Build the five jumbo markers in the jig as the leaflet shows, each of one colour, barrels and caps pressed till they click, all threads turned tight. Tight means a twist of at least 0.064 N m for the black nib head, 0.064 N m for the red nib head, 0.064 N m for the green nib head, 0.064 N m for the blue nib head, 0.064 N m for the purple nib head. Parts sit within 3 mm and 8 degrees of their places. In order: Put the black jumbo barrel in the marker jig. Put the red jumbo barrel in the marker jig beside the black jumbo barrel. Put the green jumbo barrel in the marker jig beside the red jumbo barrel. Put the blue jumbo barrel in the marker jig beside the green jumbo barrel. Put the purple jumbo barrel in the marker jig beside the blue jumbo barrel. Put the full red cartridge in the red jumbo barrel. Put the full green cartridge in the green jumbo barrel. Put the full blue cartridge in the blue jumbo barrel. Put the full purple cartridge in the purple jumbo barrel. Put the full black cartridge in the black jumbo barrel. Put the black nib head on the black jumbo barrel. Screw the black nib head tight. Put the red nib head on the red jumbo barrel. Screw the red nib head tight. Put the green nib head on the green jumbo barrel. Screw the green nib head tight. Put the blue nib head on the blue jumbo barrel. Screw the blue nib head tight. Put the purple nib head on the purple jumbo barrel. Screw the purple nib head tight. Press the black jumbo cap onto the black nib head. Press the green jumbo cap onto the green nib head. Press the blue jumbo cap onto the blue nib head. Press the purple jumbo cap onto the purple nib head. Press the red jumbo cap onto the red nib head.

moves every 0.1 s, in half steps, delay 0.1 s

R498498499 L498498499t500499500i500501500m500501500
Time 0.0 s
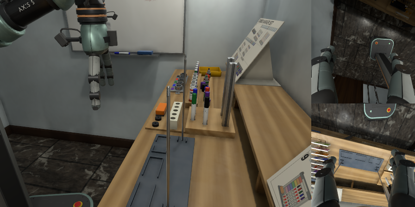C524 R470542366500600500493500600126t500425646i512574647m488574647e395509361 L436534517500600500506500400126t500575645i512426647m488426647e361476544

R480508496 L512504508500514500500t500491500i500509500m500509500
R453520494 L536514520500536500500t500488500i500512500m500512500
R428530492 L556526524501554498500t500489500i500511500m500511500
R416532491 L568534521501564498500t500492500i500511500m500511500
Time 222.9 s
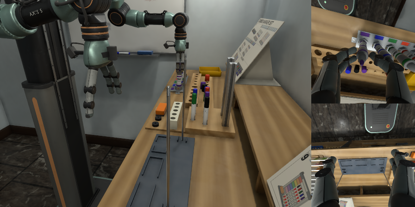C524 R468551374500600500522500598126t500425646i512574647m488574647e391503390 L532568517500600500496500600029t500524646i512477647m488478647e456502537

L496498499500388500500
L497498500500388500500
L498500499500388500500
L498500499500388500500
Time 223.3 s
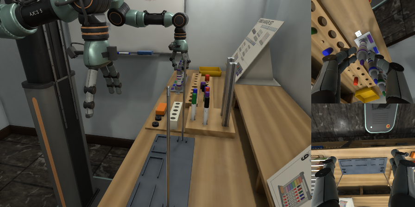C524 R468551374500600500522500598126t500425646i512574647m488574647e391503390 L532568517500600500422500563029t500524646i512477647m488478647e455502537

L498498499500386500500
L498498499500388500500
L497498497500386500500
L497498497500400500500
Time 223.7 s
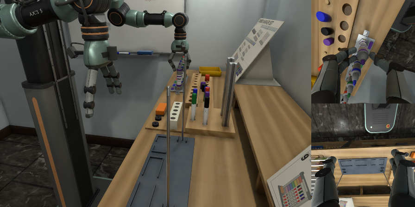C524 R468551374500600500522500598126t500425646i512574647m488574647e391503390 L532569517500600500401500484029t500524646i512477647m488478647e456502537

L498498499500440500500
hold
L498498499500498500500
hold
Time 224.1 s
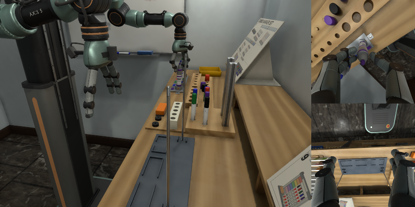C524 R468551374500600500522500598126t500425646i512574647m488574647e391503390 L532569516500600500419500441029t500524646i512477647m488478647e456502537

hold
L498498499500502500500t500494500i500506500m500506500
L498498499500510500500
L499498502500538500500t500494500i500506500m500506500
L499500502500570500500t500499499i500506499m500501499
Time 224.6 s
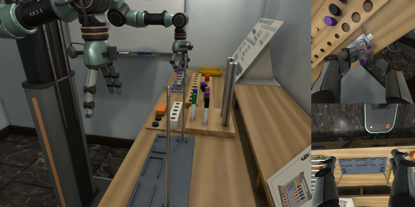C524 R468551374500600500522500598126t500425646i512574647m488574647e391503390 L532568516500600500418500443023t500520646i512481647m488481647e456502537

L499500502500594500500t500496499i500503499m500503499
L497500500500608500500t500493497i500505498m500505498
L497500500500610500500t500489496i500506497m500508497
L499500502498612499500i500507497
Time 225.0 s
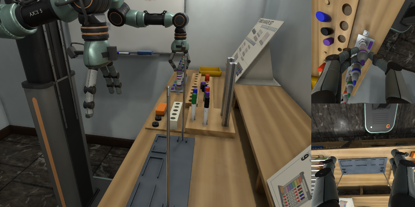C524 R468551374500600500522500598126t500425646i512574647m488574647e391503390 L532569517500600500400500505021t500520646i512482647m488482647e456502537

L500498500498614499500m500507498
L500498500500614500500
L500498500500612500500
L501498498500614500500
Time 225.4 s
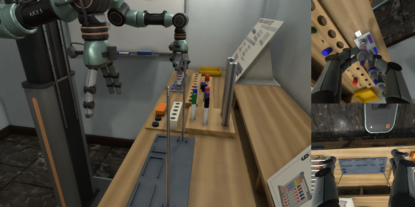C524 R468551374500600500522500598126t500425646i512574647m488574647e391503390 L532569517500600500436500577019t500519645i512483646m488482646e456502537

L501500498498614499500
L501500498498616499500
L498500499501612498500
L500500497501614498500
